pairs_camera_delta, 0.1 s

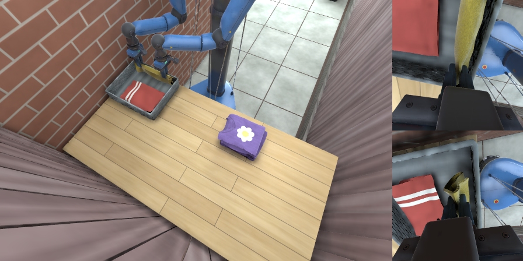R -354 -420 1151, -1 47 88, 49 -76 41, 9. L -191 -338 1110, -1 47 88, 49 -77 41, 10. Base. Camera 977, -3 -41 -91

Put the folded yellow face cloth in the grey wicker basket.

R: position x=+0 y=+0 z=+2 rotation rx=+0.5 ry=+0.2 rz=-0.1 grip=-4 | L: position x=+0 y=+1 z=+1 rotation rx=+0.5 ry=+0.2 rz=-0.1 grip=-5 | base forward=+0 left=+0 turn_left=+0.0
